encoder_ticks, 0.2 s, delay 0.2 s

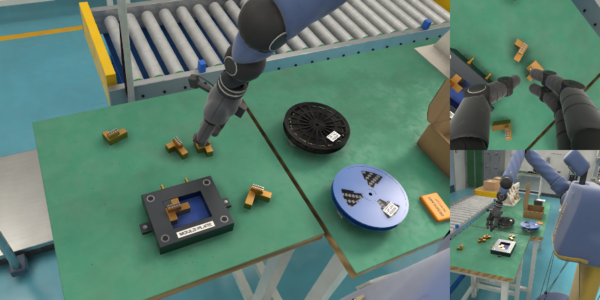R joints 131 22 -129 129 -48 0 -117, 650 -48 106, 27 9 -96, 58 -81 9, 16, tips 0 -20 176, 15 18 178, -15 19 178. Torso joints 565. Camera 84 294 805, 54 -38 -75, -48 -87 10
3534,2301,575,3513,1498,2050,720,16,0,-20,176,15,18,178,-15,19,178,565

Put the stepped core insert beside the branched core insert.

3522,2281,520,3399,1501,2228,241,15,0,-20,176,15,18,178,-15,18,178,565
